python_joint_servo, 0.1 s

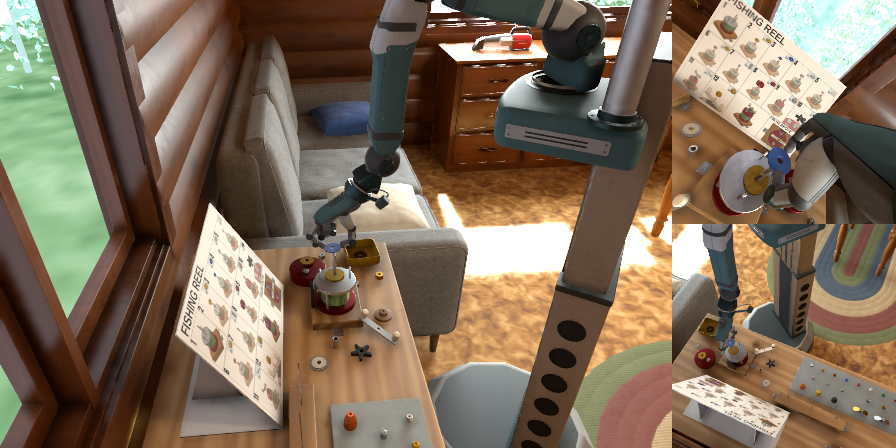R joints -40 65 112 -34 10, 423 335 173, -6 8 -99, 84 54 -1, 19, tips 17 23 107, 17 69 108, 7 45 63. Torso joints 939. Base. Camera -72 1126 839, 44 -72 -54, -86 -51 -1
arm.servo_j([-0.704, 1.134, 1.959, -0.596, 0.170])
arm.gripper.move(0.019)
arm.move_thumb(0.017, 0.023, 0.107)
arm.move_index(0.017, 0.069, 0.108)
arm.move_middle(0.007, 0.045, 0.063)
torso.move(0.939)
base.move(0.000, 0.000, 0.000)

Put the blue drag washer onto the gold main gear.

arm.servo_j([-0.698, 1.156, 1.947, -0.605, 0.165])
arm.gripper.move(0.004)
arm.move_thumb(0.017, 0.029, 0.105)
arm.move_index(0.018, 0.063, 0.106)
